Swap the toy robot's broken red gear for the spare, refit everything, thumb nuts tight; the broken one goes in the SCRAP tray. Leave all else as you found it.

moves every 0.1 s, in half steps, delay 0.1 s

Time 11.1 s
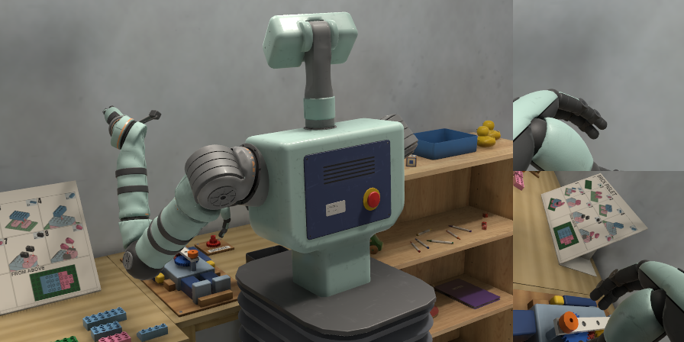C515 R470646642475597506406474523045t513510605i520568606m505568605e556628684 L415584670513542590573557462045t513490605i520432606m505432605e436642584

Rt500501500i500499500m500499500 L509536504487530520500t500499500i500501500m500501500
Rt500508499i500496499m500495499 L507534503487530520500t500492499i500504499m500505499
Rt500498500i500501500m500501500 L507534503487530520500t500502500i500499500m500499500
Ri500501500 L507534503487530520500
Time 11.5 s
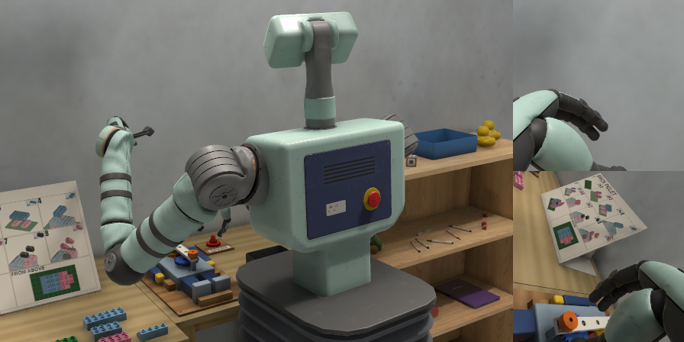C515 R470646642475597506406474523036t513516604i520564605m505564605e556628684 L416593671525554581552563442036t513484604i520435605m505436605e428639574

L509532504487530520500
L509532504487530520500e477478488
L511532505487530520500e482480497
L511530505487530520500e482478501
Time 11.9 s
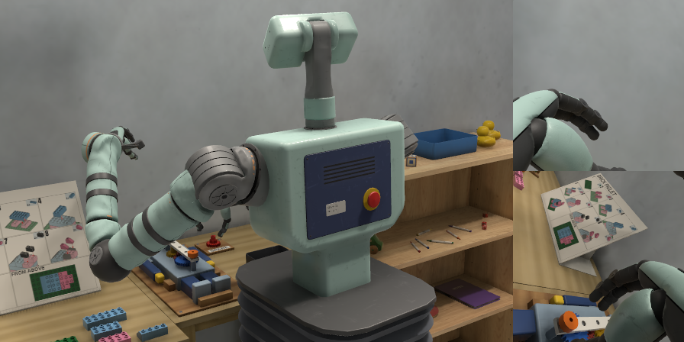C515 R470646642475597506406474523041t513513604i520566605m505567605e556628684 L418602672532566568527563427041t513487604i520434605m505434605e423634570

L509530504487530520500e484478506
L509532504487528520500
L511532505487528520500
L511532505487530520500
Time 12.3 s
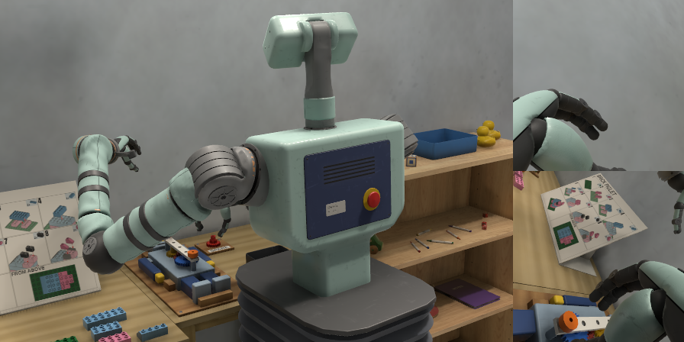C515 R470646642475597506406474523041t513513604i520566605m505567605e556628684 L420610672535577554500557418041t513487604i520434605m505434605e420630572

L511534505485530520500
L510532507486528522500
L510532507486528522500
L511532505487528520500
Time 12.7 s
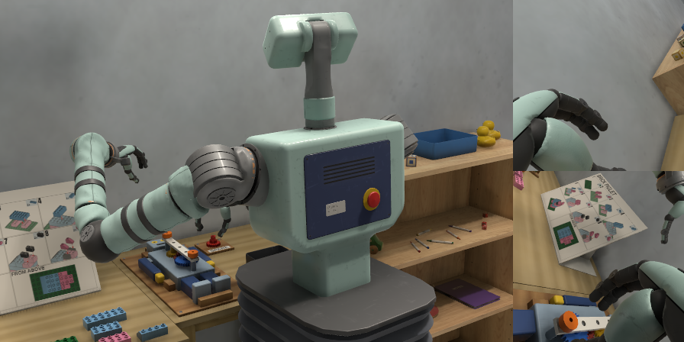C515 R470646642475597506406474523041t513513604i520566605m505567605e556628684 L421618673532587538473547416041t513487604i520434605m505434605e418625577

L511534505487528520500
L513534506487528520500
L513536506487528520500
L513538506487528520500
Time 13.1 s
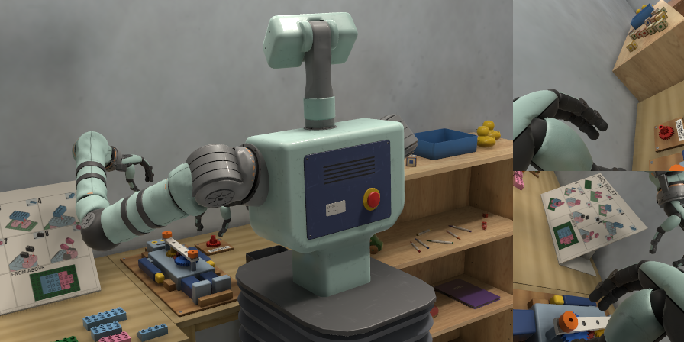C515 R470646642475597506406474523041t513513604i520566605m505567605e556628684 L423627674524594523449533421041t513487604i520434605m505434605e418621583

L514538504486530522500
L514538504486530522500
L515540506487528520500
L515544506487528520500
